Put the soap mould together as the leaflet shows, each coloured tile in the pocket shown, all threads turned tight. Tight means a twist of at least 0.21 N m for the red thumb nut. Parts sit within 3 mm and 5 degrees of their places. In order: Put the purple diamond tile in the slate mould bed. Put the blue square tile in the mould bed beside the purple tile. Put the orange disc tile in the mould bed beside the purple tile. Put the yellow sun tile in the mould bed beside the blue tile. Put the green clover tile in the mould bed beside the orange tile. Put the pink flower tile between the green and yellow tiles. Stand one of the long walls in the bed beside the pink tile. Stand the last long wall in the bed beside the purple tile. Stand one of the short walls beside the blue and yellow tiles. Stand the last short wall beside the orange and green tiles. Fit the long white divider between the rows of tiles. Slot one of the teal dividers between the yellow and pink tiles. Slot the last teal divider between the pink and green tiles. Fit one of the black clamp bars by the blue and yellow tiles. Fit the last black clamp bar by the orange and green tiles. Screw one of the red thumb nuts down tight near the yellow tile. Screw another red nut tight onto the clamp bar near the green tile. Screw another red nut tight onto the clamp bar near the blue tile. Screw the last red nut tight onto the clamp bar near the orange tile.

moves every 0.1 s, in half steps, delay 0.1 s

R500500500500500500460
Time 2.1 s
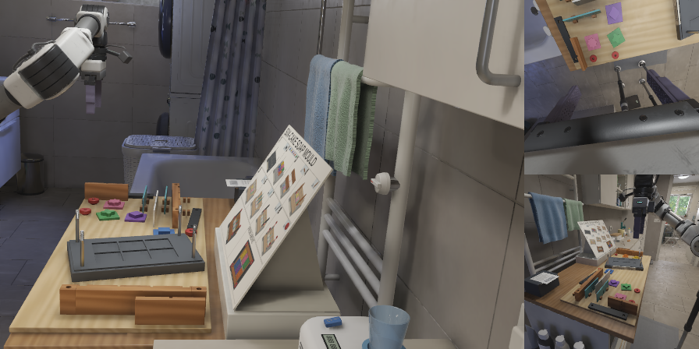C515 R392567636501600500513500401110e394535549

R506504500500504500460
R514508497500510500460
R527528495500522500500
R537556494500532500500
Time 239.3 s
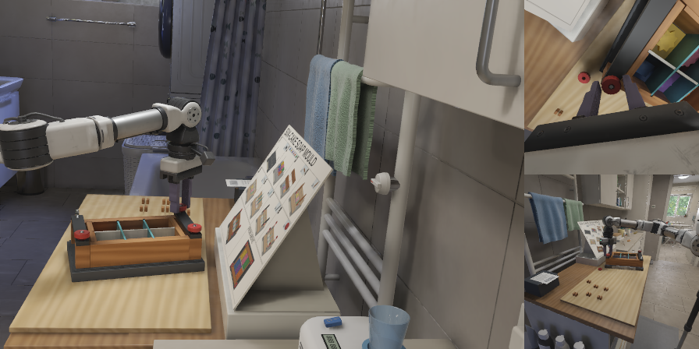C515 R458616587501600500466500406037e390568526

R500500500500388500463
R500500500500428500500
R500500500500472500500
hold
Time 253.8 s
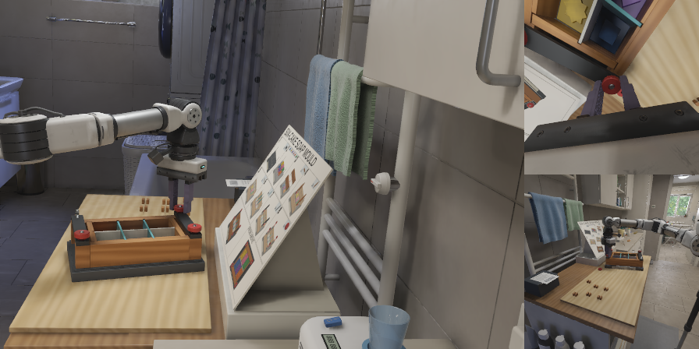C515 R458617587501600499414501552028e390565526

R500500500500618500500e500496500
R500500500500620500500
R500500500500620500500
R500500500500618500500
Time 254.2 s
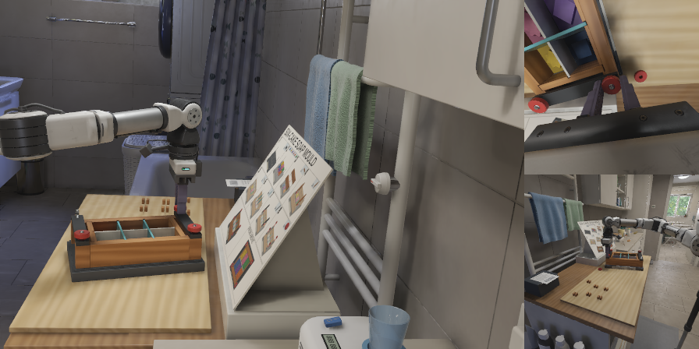C515 R458617587501600499483501598028e390563527

R500500500500618500500
R500500500500618500500
R500500500500620500500
R500500500500620500500
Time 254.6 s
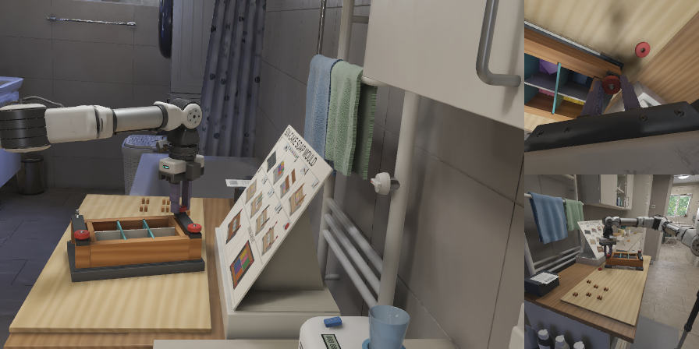C515 R458617587501600499562500578028e389560527

R500500500500620500500
R500500500499622499500e497484503
R500500500500622500500
R500500500500614500500
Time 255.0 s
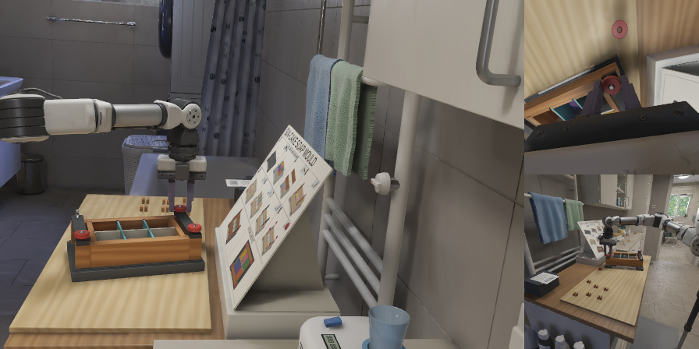C515 R458617587501600499600499505029e389556527

R500500500500574500500
hold
R500500500500508500500
hold
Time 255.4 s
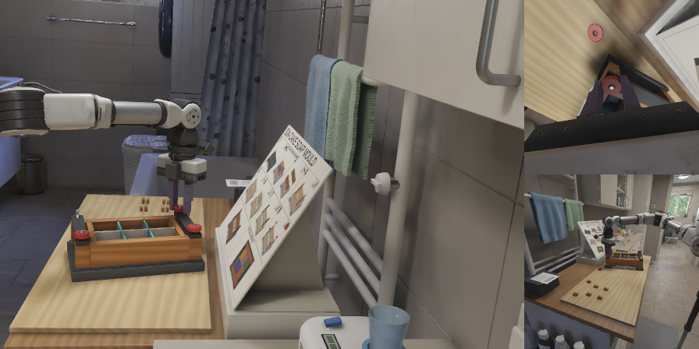C515 R458617587501600499589499455028e388553528

hold
R500500500500504500510
hold
hold
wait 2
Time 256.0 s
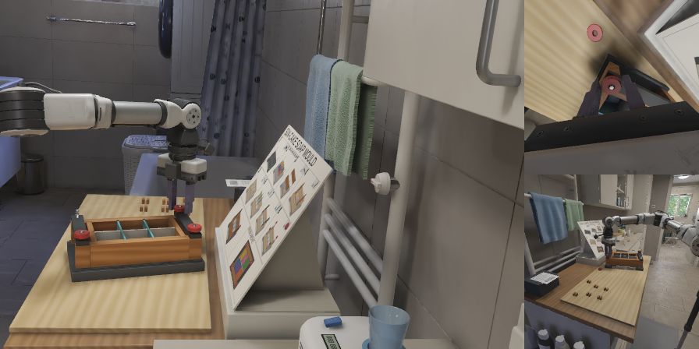C515 R458617587501600499588499453038e388553528

hold
R500484500
R500466500500496500500
R501458504500476500500
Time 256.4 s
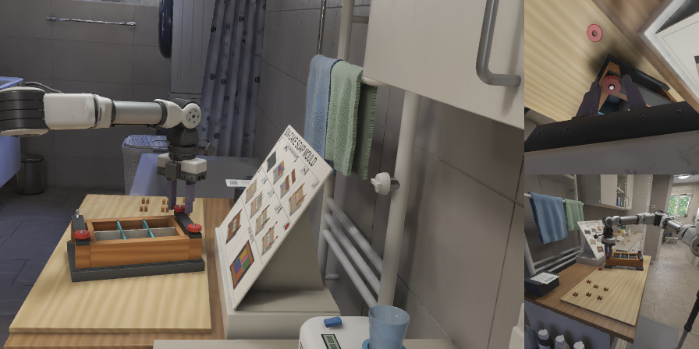C515 R458616587501600499588499453038e388553528

R501464507500452500500
R503476511500434500500
R503486511500426500506
R504492513500422500500
